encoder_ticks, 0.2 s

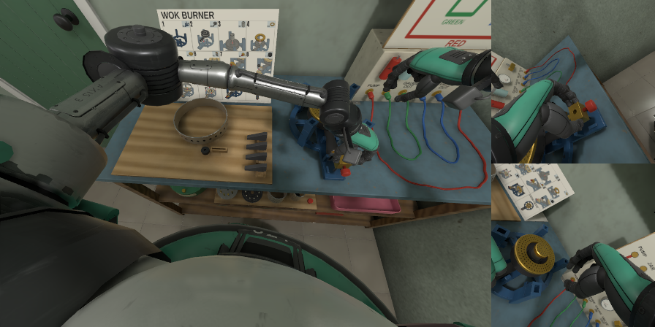R joints 76 78 -72 117 69 -40 6, 537 -257 222, 34 -3 -94, 77 59 26, 20, tips 15 30 124, 24 65 126, 6 64 126, -10 40 66, -21 39 59. L joints 87 9 -99 94 72 -41 12, 391 -194 100, 2 -5 -100, -21 98 -5, 31, tips 15 -24 124, 24 -69 126, 6 -70 125, -10 -42 56, -22 -42 51. Torso joints 276. Base. Head 14 57. Camera 105 17 511, 45 13 -89, 24 -97 -2
2914,2941,1232,3378,2833,1596,2112,20,15,30,124,24,65,126,6,64,126,-10,40,66,-21,39,59,3032,2156,927,3115,2869,1577,2187,31,15,-24,124,24,-69,126,6,-70,125,-10,-42,56,-22,-42,51,276,0,0,2048,2210,2699

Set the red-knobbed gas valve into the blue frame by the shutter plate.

2914,2941,1232,3378,2833,1596,2112,20,15,30,124,24,65,126,6,65,126,-10,40,65,-21,39,59,3017,2153,918,3103,2857,1589,2183,16,17,-44,118,22,-57,123,6,-60,122,-11,-42,57,-21,-41,51,276,0,0,2048,2209,2699
